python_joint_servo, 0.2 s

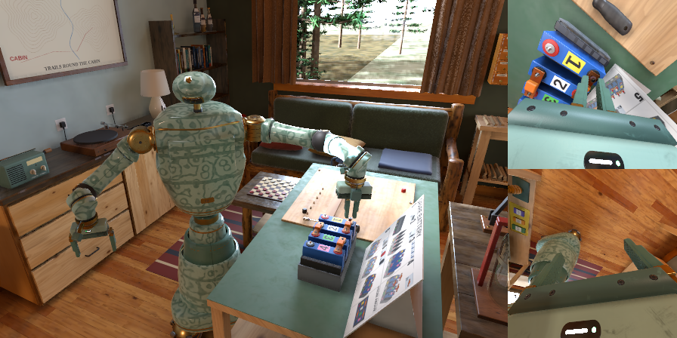R joints 16 52 3 113 164 164 124, 373 -430 49, -9 0 -100, 0 -100 0, 110. L joints 92 54 -74 64 124 -120 32, 569 457 157, 1 -2 -100, 30 95 -1, 16. Torso joints 306. Base. Camera 1474 -119 802, -88 22 -41, 25 97 -2
right.servo_j([0.275, 0.902, 0.049, 1.970, 2.864, 2.864, 2.160])
right.gripper.move(0.110)
left.servo_j([1.609, 0.937, -1.298, 1.110, 2.161, -2.096, 0.562])
left.gripper.move(0.016)
torso.move(0.306)
base.move(0.000, 0.000, 0.000)

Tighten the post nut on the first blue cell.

left.servo_j([1.646, 0.940, -1.367, 1.103, 2.180, -2.057, 1.027])
